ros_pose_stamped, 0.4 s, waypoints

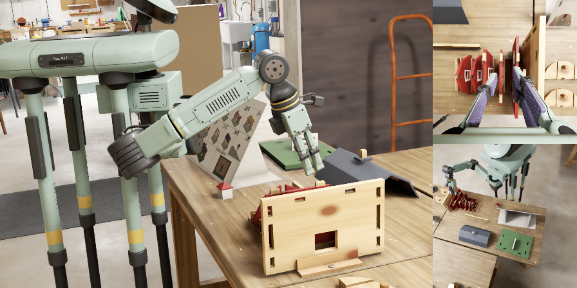R 576 -288 221, 31 13 -94, 38 -93 -1, 30. Base. Camera 524 -1534 614, -12 96 -26, 99 11 -7
pose: {position: {x: 0.5762, y: -0.2880, z: 0.2207}, orientation: {x: -0.967, y: -0.189, z: -0.168, w: 0.037}}
gripper: {position: 0.0302}
base: {forward: 0.0000, left: 0.0000, turn_left: 0.000}

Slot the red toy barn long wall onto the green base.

pose: {position: {x: 0.5772, y: -0.3258, z: 0.1909}, orientation: {x: -0.968, y: -0.189, z: -0.164, w: 0.033}}
